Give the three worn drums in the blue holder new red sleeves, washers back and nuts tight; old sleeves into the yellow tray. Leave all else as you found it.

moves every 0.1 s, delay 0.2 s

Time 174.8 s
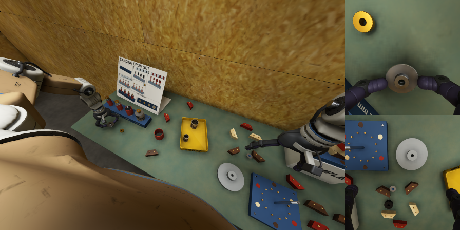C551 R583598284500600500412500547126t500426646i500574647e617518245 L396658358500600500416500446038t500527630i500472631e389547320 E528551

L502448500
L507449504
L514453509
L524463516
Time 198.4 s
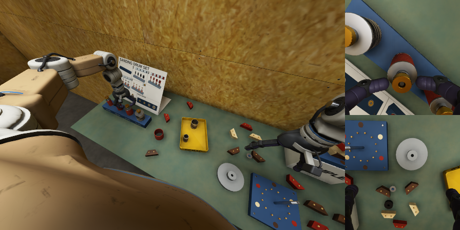C551 R583598284500600500412500547126t500426646i500574647e617518245 L425638378500600500408500461034t500526630i500475630e408550332 E528551

L501498498500444500500
L501497498500444500500e504499502
L501498497500444500500
L501498498501444500500t500495500i500504500e502498502
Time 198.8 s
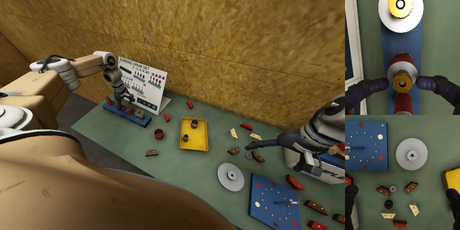C551 R583598284500600500412500547126t500426646i500574647e617518245 L425638378500600500466500406034t500526630i500475630e408551332 E528551

L500499498500443500500
L500498498500447500500i500504500
L500498497500466500500t500498500i500504500
Lt500503500i500504501
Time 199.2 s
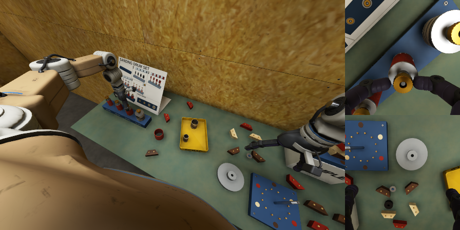C551 R583598284500600500412500547126t500426646i500574647e617518245 L425638379500600500537500407028t500522630i500477630e408551332 E528551

Li500504501
Li500505500
L501498498500500500500t500498499i500502499
Lt500494498i500505497
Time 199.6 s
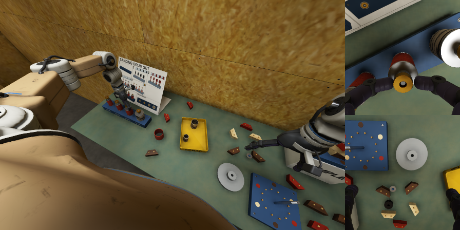C551 R583598284500600500412500547126t500426646i500574647e617518245 L425638378500600500563500422025t500523630i500481631e408551331 E528551

Lt500492497i500508495
Li500509495
L501498498500511500500t500494498i500510496
L500498498500532500500i500510496
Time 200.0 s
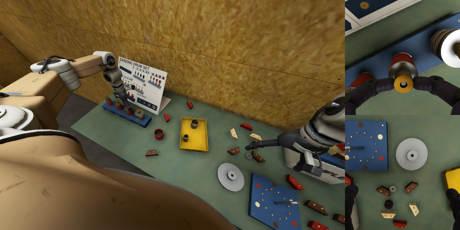C551 R583598284500600500412500547126t500426646i500574647e617518245 L425638378500600500563500422021t500520629i500483630e408551331 E528551

L500498498501548500500t500494498
L501498498501555500500
L500498497500556500500
L500498497500556500500
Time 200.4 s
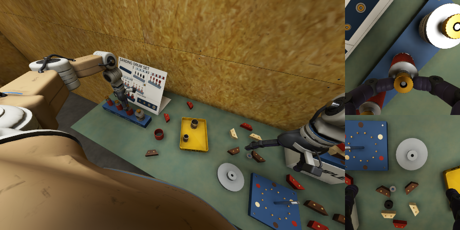C551 R583598284500600500412500547126t500426646i500574647e617518245 L425638379500600500516500401020t500520630i500483630e408551332 E528551

L500498498500556500500
L500498498500556500500e505493503
L500498497500556500500
L500498497501555500500
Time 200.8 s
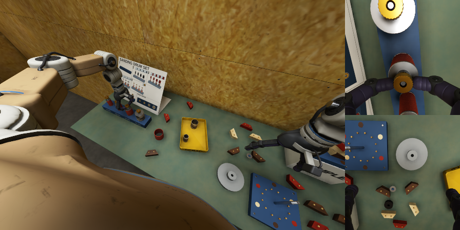C551 R583598284500600500412500547126t500426646i500574647e617518245 L425638378500600500438500422020t500520630i500483630e408549332 E528551

L500499498501555500500
L500499498500556500500
L500498498500556501500
L500498498500555501500
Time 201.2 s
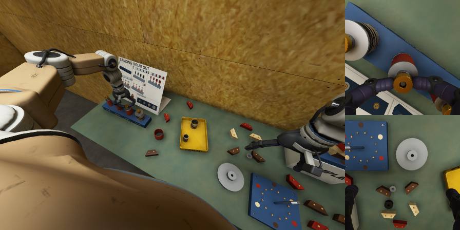C551 R583598284500600500412500547126t500426646i500574647e617518245 L425638378501600500400501492020t500520630i500483630e407546332 E528551

L500499498500555500500e506492503
L500499498500555500500
L500498498501557500500
L500498498501557500500
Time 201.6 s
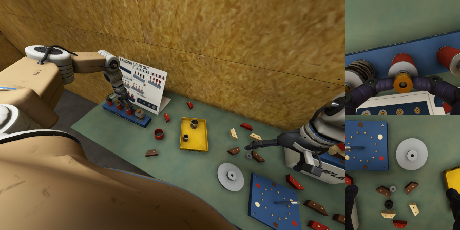C551 R583598284500600500412500547126t500426646i500574647e616518245 L425638378500600499420500560020t500520630i500483630e409544333 E528551

L499499498500557500500
L500498498500555500500
L500498499500555500500
L500498499500556500500
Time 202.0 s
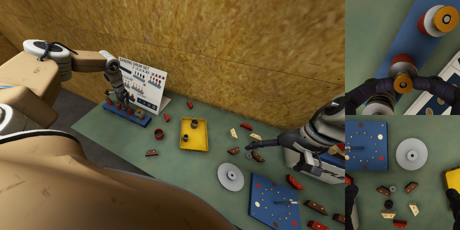C551 R583598284500600500412500547126t500426646i500574647e617518245 L425638378500600500501500600020t500520629i500483630e409541334 E528551

L500498498500555500500e504500501
L500499498500556500500
L500499498500556499500e503501501
L501498498500557499500e502504501
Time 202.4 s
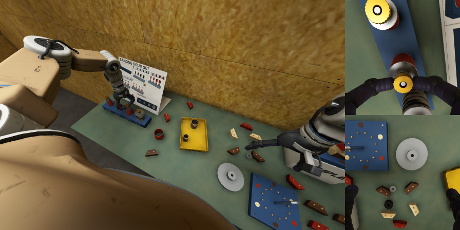C551 R583598284500600500412500547126t500426646i500574647e616518245 L425638378500600500573501568020t500520630i500483630e410539334 E528551

L500498498500556500500t500497499i500506498
L500498499501557500500t500499500i500501500
L501498498501535500500t500502500i500498500
L501499498500493500500t500504500i500496500
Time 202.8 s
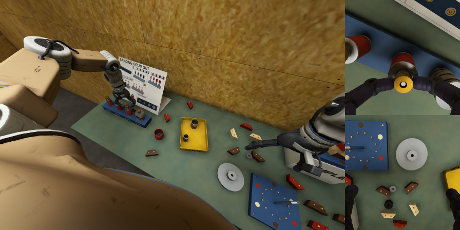C551 R583598284500600500412500547126t500426646i500574647e617518245 L425638378500600499600500501020t500520630i500483630e410539334 E528551

L501499498500458500500t500506500i500493500
L501498498500446500500t500504500i500493500
L500498498500443500500i500496500
L500498498500444500500
